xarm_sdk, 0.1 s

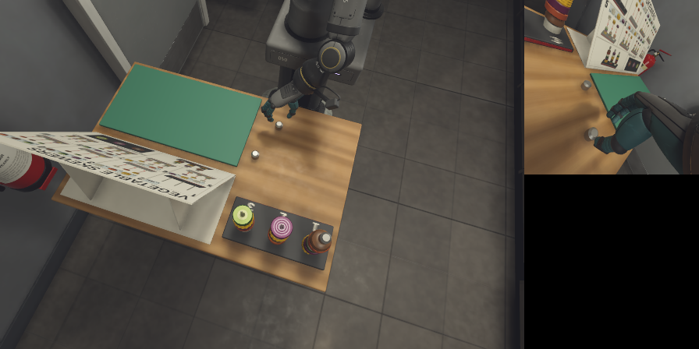R 379 11 64, 1 0 -100, 46 -89 0, 37, tips 13 15 104, 17 64 105, 3 64 105. Base. Camera 771 81 690, -33 -10 -94, -32 95 1
arm.set_servo_cartesian([379.1, 10.7, 63.9, 179.9, -0.3, 27.4])
arm.set_gripper_position(386)
arm.move_thumb(12.9, 14.7, 104.4)
arm.move_index(17.4, 63.8, 105.2)
arm.move_middle(3.1, 64.0, 105.4)
base.move(0.0, 0.0, 0.0)

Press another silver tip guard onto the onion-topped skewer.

arm.set_servo_cartesian([378.0, 9.9, 61.7, 179.9, -0.1, 27.5])
arm.move_thumb(12.8, 14.9, 104.4)
arm.move_index(17.3, 63.7, 105.2)
arm.move_middle(3.1, 64.1, 105.4)
base.move(0.0, 0.1, 0.0)
